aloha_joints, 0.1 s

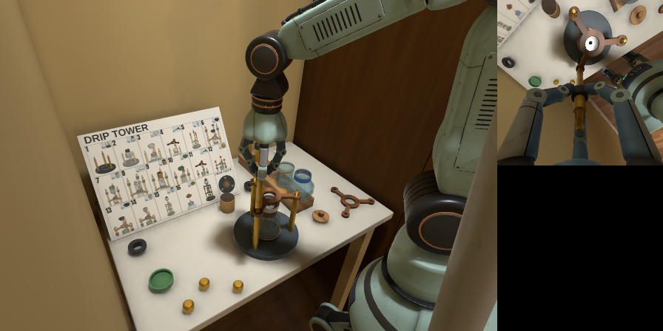R joints -15 -10 122 -3 59 -168, 306 80 276, 0 0 -100, -100 -8 0, 19, tips 0 -18 146, 15 8 146, -16 9 146. Torso joints 217. Base. Camera 15 539 659, 48 -67 -56, -80 -60 4
[-0.260, -0.174, 2.123, -0.050, 1.023, -2.937, 0.14, 0.000, -0.018, 0.146, 0.015, 0.008, 0.146, -0.016, 0.009, 0.146, 0.217, 0.000, 0.000, 0.000]

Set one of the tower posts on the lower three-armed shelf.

[-0.260, -0.168, 2.132, -0.050, 1.007, -2.936, 0.03, 0.000, -0.004, 0.139, -0.003, -0.002, 0.135, 0.002, -0.001, 0.136, 0.217, 0.000, 0.000, 0.000]
